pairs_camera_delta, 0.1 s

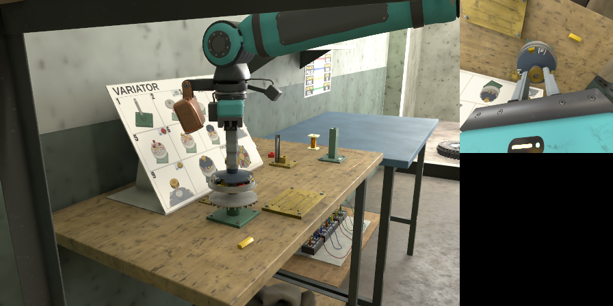R 5 9 774, 2 96 26, -6 26 -96, 28. Camera 344, -2 -97 -26

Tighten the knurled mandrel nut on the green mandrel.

position x=+0 y=+0 z=+1 rotation rx=+0.7 ry=+33.3 rz=+8.9 grip=-2
